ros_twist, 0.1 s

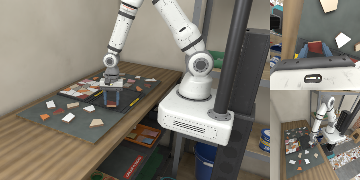R 429 142 61, 0 0 -100, 90 44 0, 48. Base. Camera -115 985 573, 41 -82 -40, -89 -46 4

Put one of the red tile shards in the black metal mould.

twist: {linear: {x: -0.041, y: -0.061, z: 0.002}, angular: {x: 0.01, y: 0.05, z: 1.82}}
gripper: {position: 0.042}
cmd_vel: {linear: {x: 0.000, y: 0.000}, angular: {z: 0.00}}
